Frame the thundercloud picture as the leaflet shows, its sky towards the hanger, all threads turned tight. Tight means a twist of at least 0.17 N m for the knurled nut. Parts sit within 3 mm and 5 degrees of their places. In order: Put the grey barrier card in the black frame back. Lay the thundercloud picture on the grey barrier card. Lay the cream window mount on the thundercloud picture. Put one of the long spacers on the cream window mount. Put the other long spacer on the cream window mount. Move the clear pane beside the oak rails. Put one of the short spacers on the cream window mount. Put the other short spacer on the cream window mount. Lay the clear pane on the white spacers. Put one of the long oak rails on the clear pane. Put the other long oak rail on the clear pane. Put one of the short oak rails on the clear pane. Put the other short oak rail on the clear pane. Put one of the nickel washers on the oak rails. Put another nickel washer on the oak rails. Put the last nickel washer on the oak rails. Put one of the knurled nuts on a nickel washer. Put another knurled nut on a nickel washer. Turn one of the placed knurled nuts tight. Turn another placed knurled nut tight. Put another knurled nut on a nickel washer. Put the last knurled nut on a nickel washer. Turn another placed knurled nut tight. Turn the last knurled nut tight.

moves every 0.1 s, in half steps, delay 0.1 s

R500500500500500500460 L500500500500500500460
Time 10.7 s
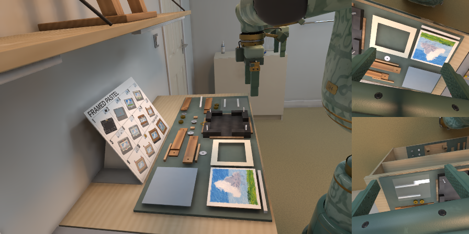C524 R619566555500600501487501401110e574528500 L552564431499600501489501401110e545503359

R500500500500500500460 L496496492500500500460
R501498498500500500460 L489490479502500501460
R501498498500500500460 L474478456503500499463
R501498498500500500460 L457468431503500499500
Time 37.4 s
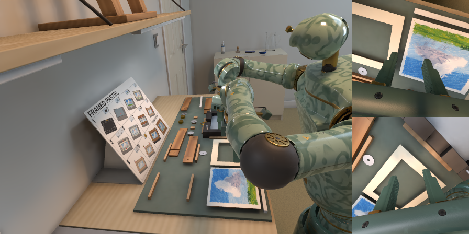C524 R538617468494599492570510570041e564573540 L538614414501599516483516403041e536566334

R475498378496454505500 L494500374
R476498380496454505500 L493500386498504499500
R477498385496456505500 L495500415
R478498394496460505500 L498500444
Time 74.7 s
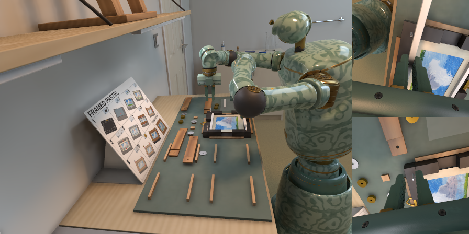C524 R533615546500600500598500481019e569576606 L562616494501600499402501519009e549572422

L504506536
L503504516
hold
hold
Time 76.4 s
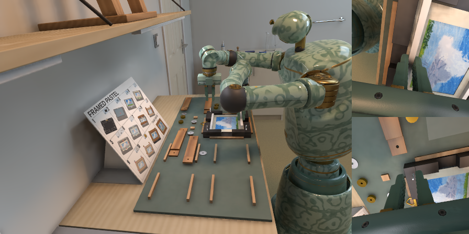C524 R533615546500600500598500481019e569576606 L563626507499600495402500518009e542576442

L502508501506500500500
L504510500504500500500
L505510498
L505508498
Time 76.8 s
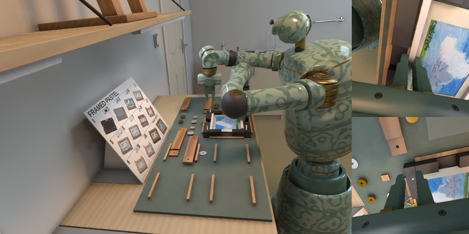C524 R533615546500600500598500481019e569576606 L563628508500600500402500518009e542580439

hold
L503500499
hold
hold
R510500514499486502511 L501500498500500500510
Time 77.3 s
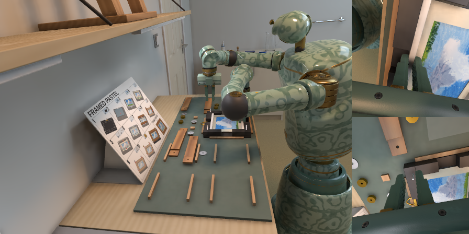C524 R533615546500600500598500481019e569576606 L563629507500600501402500518009e542581439

R522500534501468503500
R538500559500446504500 L502496501
R550502578500426506500 L502490501
R559502593502414507500 L501470503
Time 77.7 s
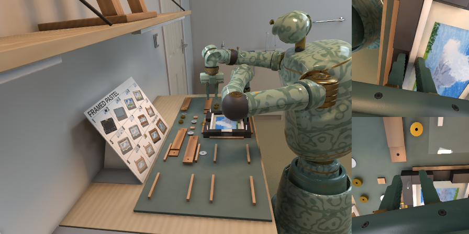C524 R537615553498600500600502503030e573575614 L564629507500600501402500518019e542581439

R564502597502410507500 L499450504498504499500
R566502599500408506500 L497444514499516502500e499464521
R566502599499406504500 L494448532501532503500
R563502596499410504500 L492466555501556503500
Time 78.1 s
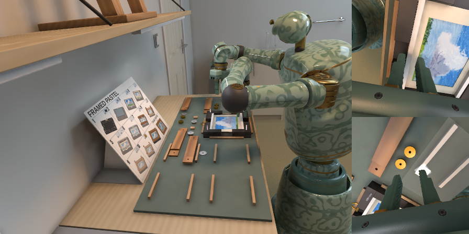C524 R551615573495600496576507564030e591575635 L563620508500600500403499523019e542574440

R558502586497418503500 L488484572502576505511
R546502566497436501500 L486494582504586506500e490542584
R529500543500458500500 L485498586505588504500e496554584
R512500519500480500500 L485500586507590503500e503556582
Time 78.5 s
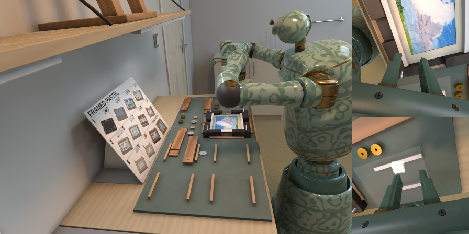C524 R563616591497599489527511596030e613575648 L561615523497600502427496568030e540577456

R504500506 L487500587507592503500e507544577
L488500583507586503500e512534571
L488498579508580501500e515524563
L494498557506562500500e513514545
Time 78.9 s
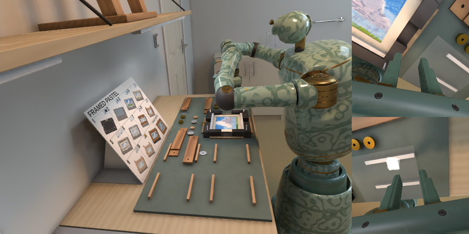C524 R565616594498599489518511598030e616575649 L557615542499600507485493599030e542586473

L495500537506540500500e508506529
L497500518504520501500e503502510
hold
hold
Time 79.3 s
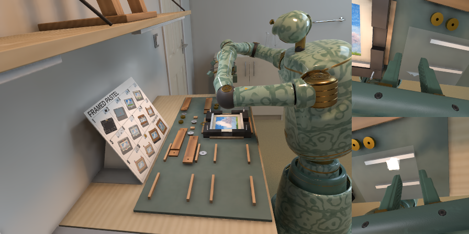C524 R565616594498599489518511598030e616575649 L556614551503599510518490598030e544587480

R503498499
hold
hold
hold
L501500498
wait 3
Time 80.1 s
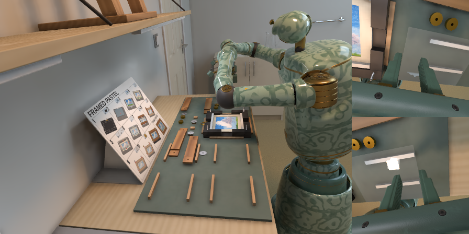C524 R565616594498599489518511598030e616575649 L556614551502599510519489598030e544587480

R508512496 L509512499
R517528494 L520528499500498500500
R526546493502502501500 L529546498
R531556490 L533554497500498500500
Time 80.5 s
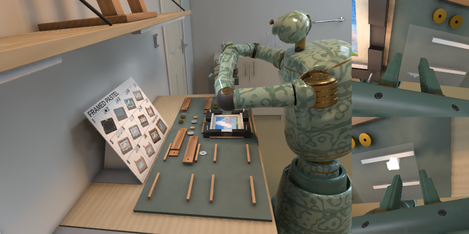C524 R567620593498599489519511598030e617576650 L559619551502599510518489598030e544590480

R525552490 L529550498
R517540494 L520540499e509540499
R510528495 L509528499
R503520497 L504520500
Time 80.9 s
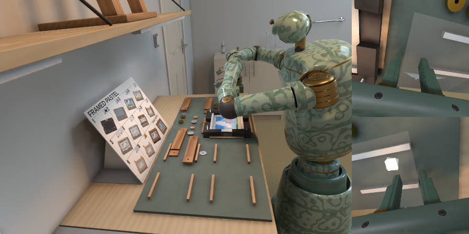C524 R572631591498599490519510598030e620581651 L564629550502599510517489598030e545598479

R501512498 L502510501
R500504496 L501504503
R499502491 L502504507
R498502489 L502504511
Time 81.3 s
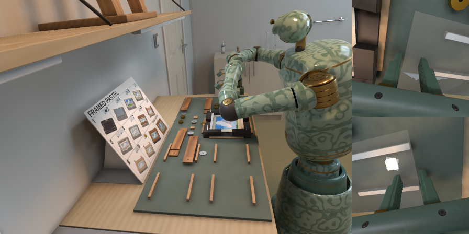C524 R572633590498599490519510598029e620582651 L564631551502599511517489598029e546601479

R497504490 L502504511
R497504490498500499500 L503504510
R497502490498500499500
L502504507503500499500
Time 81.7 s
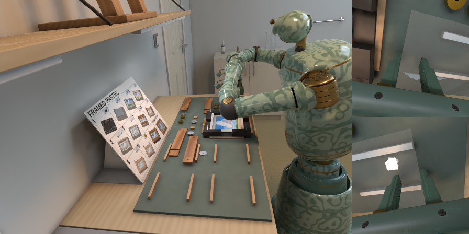C524 R572633590498600491520509598033e618582650 L564631552501600510517490598031e546600481

hold
hold
R498494493 L502496505
R498484493 L502484505
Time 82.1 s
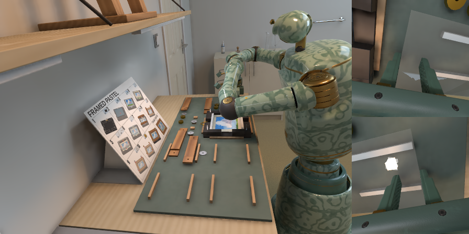C524 R572633590498600491520509598033e618582650 L564631552502600510517490598032e546600481

R498464493 L502466507
R496450492 L500450506
R485446494 L486446508
R467452496 L471452510e496472505
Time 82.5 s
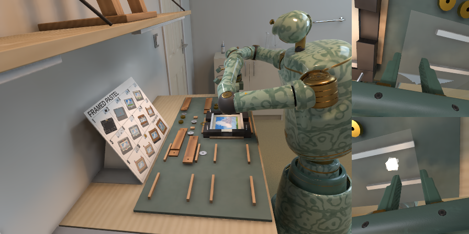C524 R571625590498600491520509598032e617579650 L563623552501600510517490598032e545594481

R444466501 L448466513e500488506
R428480505 L431480515e502498505
R414488507 L417488516e505506510
R408494506 L411496516
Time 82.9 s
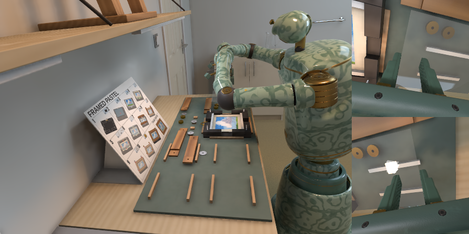C524 R558619592499600491520509598032e611576647 L550617554502600510517490598032e545590482

R405496507 L408498517
R407498508 L408498517e508492524
R407498508 L411498516e510486529
R412500508 L415500515
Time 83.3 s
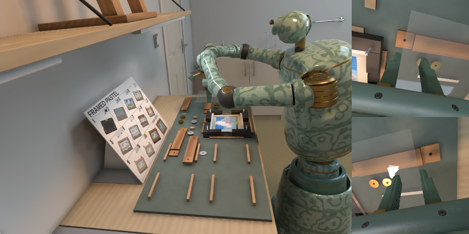C524 R538620595499600490520510597031e599575641 L530617556503599510517490598031e546590486

R427502507 L429504512
R445504503 L449506511
R466506500 L469506508
R484504498 L485506505
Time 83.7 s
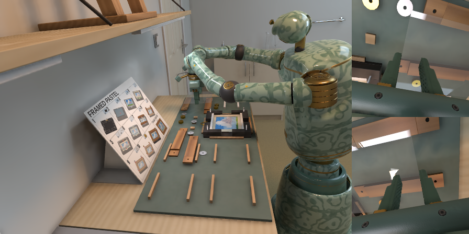C524 R524621597499600490520510597031e590574634 L516619558503599510517490598031e550587494

R494502498499500502500
L501498503
hold
hold
R501504496 L501504503
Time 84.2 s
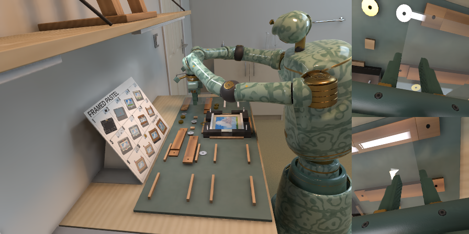C524 R523622598498600490520510597031e589575633 L515620558502599510517490598030e550587495

R501512496497500501500 L501512503
R501520496 L504518501499502502500
R502524494497502503500 L504522501
R502526494 L504524501
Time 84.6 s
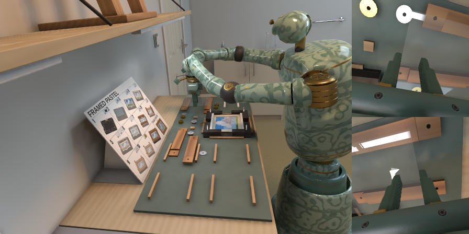C524 R523625598498599490520510597031e589576633 L515622558502600510518490598030e550589495

R501526496 L503524503
R500522496497500501500 L501522503499500502500
R501516496 L503516503
R501508496 L503508503502502501500
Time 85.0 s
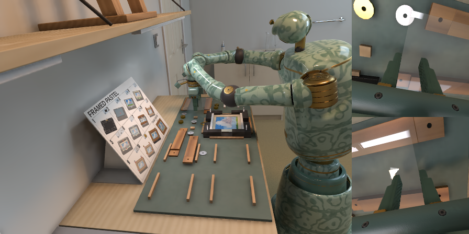C524 R523631597497599489521511597031e590580634 L514628558501600508518492598030e550592494

L504500501
hold
hold
R501498496 L502498501
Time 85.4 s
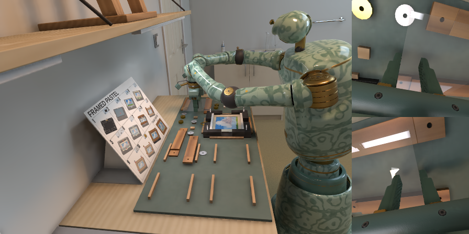C524 R523632597497599489521512597031e590581635 L515629558500600509518491598030e550593494

R503498499 L501498498
R503498503 L500498496
R502496507 L501496492
R501488509 L501486492
